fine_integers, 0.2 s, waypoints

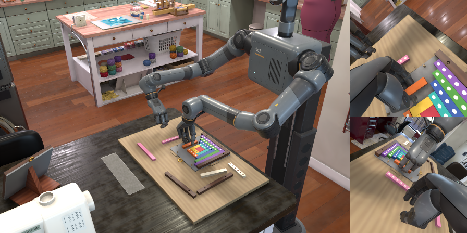R 521 -300 73, 0 4 -100, -1 100 4, 23, tips 16 27 124, 25 67 124, 6 67 124, -13 40 67. L 456 -123 47, -4 33 -94, -10 94 33, 24, tips 17 -27 123, 25 -67 125, 6 -67 125, -13 -40 65. Base. Camera 1130 1017 997, -40 -76 -52, -88 48 -2
52133,-30010,7347,-129,31388,552,2317,1643,2708,12353,2531,6667,12438,560,6683,12439,-1311,4025,6666,45572,-12293,4715,1564,-30740,-5206,2370,1676,-2676,12330,2535,-6728,12496,560,-6665,12460,-1312,-4006,6498,0,0,0

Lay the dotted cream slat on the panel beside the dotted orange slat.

52114,-29918,7386,-128,31388,547,2282,1649,2689,12356,2522,6674,12436,560,6688,12436,-1315,4025,6676,45415,-10904,4799,1579,-30724,-5229,2379,1664,-2690,12330,2499,-6740,12494,560,-6670,12457,-1322,-4053,6631,-2,0,-1
